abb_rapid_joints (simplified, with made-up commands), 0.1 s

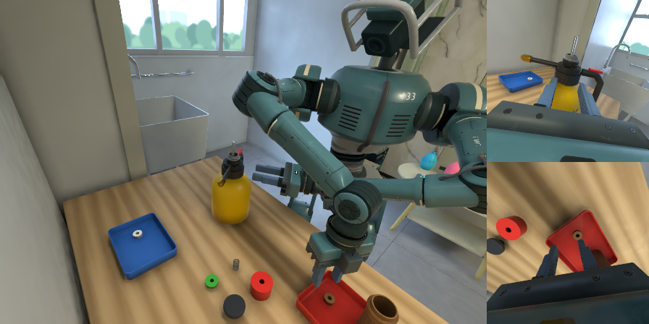R joints 100 16 -118 84 -77 66 -150, 495 -60 89, 0 0 -100, -54 84 0, 38. L joints 80 -5 -118 100 -57 -35 -43, 293 -281 178, 9 -100 0, -100 -9 0, 40. Torso joints 433. Base. Camera 851 -161 534, -83 -25 -50, -33 94 7
T_ROB_R: MoveAbsJ [100.2,16.0,-118.1,83.8,-76.5,66.1,-150.1], v10, fine, tool0;
T_ROB_R: g_MoveTo 38.4;
T_ROB_L: MoveAbsJ [80.5,-4.8,-118.2,100.0,-56.6,-35.1,-43.2], v10, fine, tool0;
T_ROB_L: g_MoveTo 40.4;
Set_torso [432.9];
Set_base [0.0,0.0,0.0];

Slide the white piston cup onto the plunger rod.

T_ROB_R: MoveAbsJ [102.4,22.2,-120.7,85.5,-75.4,65.4,-146.0], v300, fine, tool0;
T_ROB_L: MoveAbsJ [80.5,-4.8,-118.2,100.0,-56.5,-35.1,-43.2], v10, fine, tool0;
